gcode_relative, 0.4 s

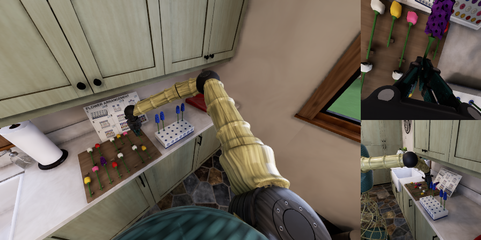R 849 -105 108, 23 2 -97, 13 -99 1, 5. Base. Camera 123 -45 770, 65 -41 -64, -53 -85 0

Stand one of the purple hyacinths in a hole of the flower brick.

G91 G1 X-42.4 Y-35.3 Z25.8 A2.2 B-15.8 C-0.4 S0.2
